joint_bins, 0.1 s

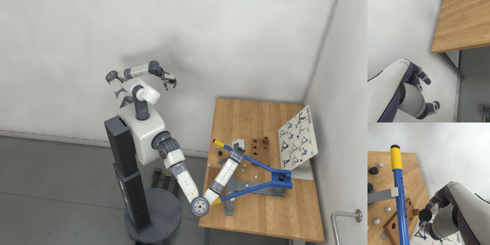R joints -12 60 32 121 93 -62 -60, 478 -379 1024, 60 -3 -80, 38 89 25, 14, tips 15 26 124, 16 64 125, 6 45 63, -10 43 56, -22 42 51. L joints 57 81 -32 130 80 -83 37, 441 320 1082, 0 0 -100, -99 15 0, 24, tips 15 -19 124, 15 -74 125, 6 -43 74, -10 -40 66, -21 -39 60. Torso joints 674. Base. Camera -468 -1176 2425, 40 59 -70, 81 -58 -3

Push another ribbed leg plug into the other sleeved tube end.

118 109 147 138 131 122 110 0 128 128 128 128 128 128 128 128 128 128 128 128 128 128 128 128 127 128 127 128 128 128 65 128 128 128 128 128 128 128 128 128 128 128 128 128 128 128 128 128 128 128
